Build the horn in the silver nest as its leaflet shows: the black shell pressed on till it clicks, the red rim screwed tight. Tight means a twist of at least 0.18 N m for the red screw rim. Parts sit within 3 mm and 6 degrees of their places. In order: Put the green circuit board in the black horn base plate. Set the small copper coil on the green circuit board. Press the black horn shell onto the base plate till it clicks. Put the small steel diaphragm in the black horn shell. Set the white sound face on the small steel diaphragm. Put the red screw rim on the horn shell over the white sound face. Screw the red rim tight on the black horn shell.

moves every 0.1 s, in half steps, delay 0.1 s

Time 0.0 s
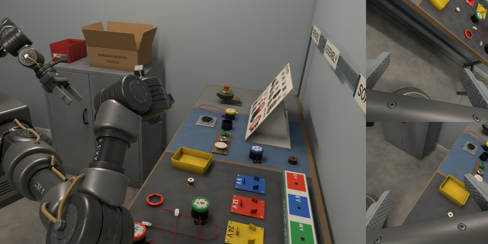C525 R484587443489554583586463535110e476588335 L411608510573565480500470405110e323560574

hold
B500500495
B500500482
R499500498 B500500463
R500500496 B500500446
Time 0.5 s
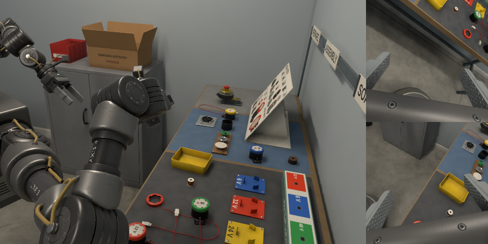C525 R485587437493555584588463531110e471588329 L414608508572565476496470405110e330560575

L502500495 B500500436
R500500496 B500500432
B500500433
B500500441
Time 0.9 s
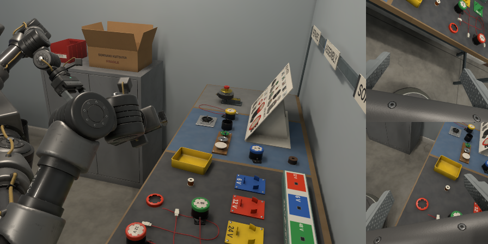C525 R482588409511554583592463512110e448588309 L429608493565565462476470408110e357560577

B500500453
B500500471
R500500504 B501500487
R500498506 L500500504 B509500490
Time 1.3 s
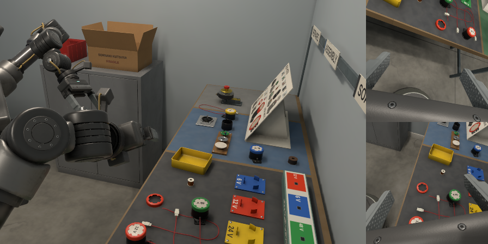C525 R480588399517554582593463505110e436588300 L433608487562565457469470410110e371560576

B521500480
R505502502 B535499463
B546498450
R507504497 B555497440
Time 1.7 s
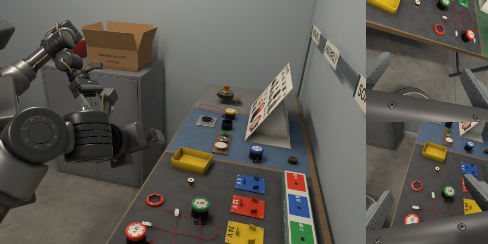C525 R489588393526554580593463495110e435588300 L452608486557565450459470414110e395560580

L503500497 B562496434
B566496430
B567496430
B564496433
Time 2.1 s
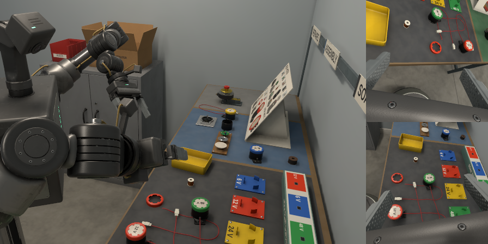C525 R503588379541554573590463476110e430588298 L484608477546565440443470424110e446560581

B558496437
B550497446
B540498459
L494498502 B528499473
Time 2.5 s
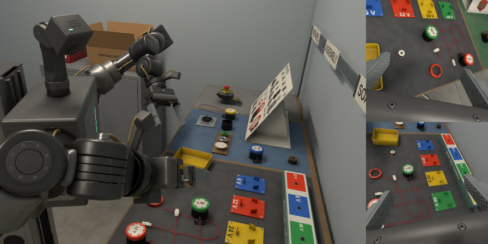C525 R510588368551554567586464464110e426588298 L505608467537565434433470432110e487560574

B514499486
R497498503 L495498504
hold
hold
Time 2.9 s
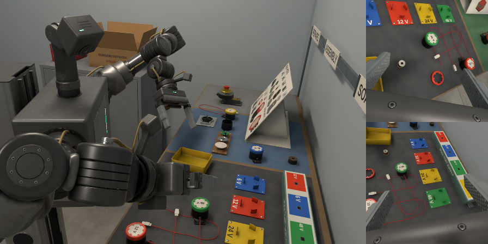C525 R511587367552554566585463463110e427588298 L508608466536565433431470434110e493561573

hold
hold
hold
hold
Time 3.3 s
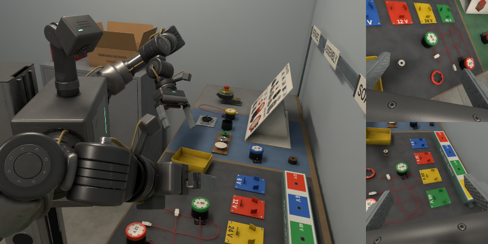C525 R511588366552554566585463462110e426588298 L508608466536565433431470434110e493561573

hold
hold
L509504512501492502460e489488504 B500500500
L517506526502482506460e481478507
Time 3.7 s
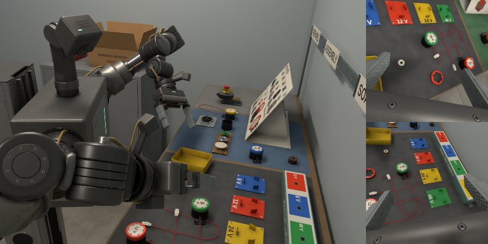C525 R511588366552554566585463462110e426588298 L509609467537566434434470432102e493560573

L528510543504472509460e476476510
L534514553506466510460e480480508
L539518560506462510466e481482507
L542518563507458512500
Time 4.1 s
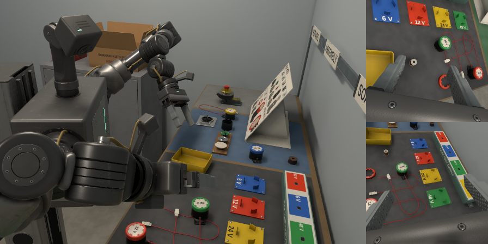C525 R511588366552554566585463462110e426588298 L516611477546570446453468418046e489556575

L540516564505458513500
L540516564507458512500
L539516564507458512500
L539518564507458512500
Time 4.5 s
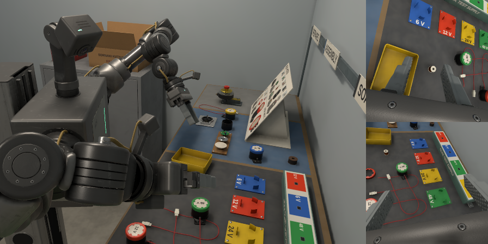C525 R511588366552554566585463462110e426588298 L523614489552577463480469407046e487554575

L538518562507458512500
L538518562507460512500e492478490
L537516565507458512500e487470488
L536516563506458510500e488472487
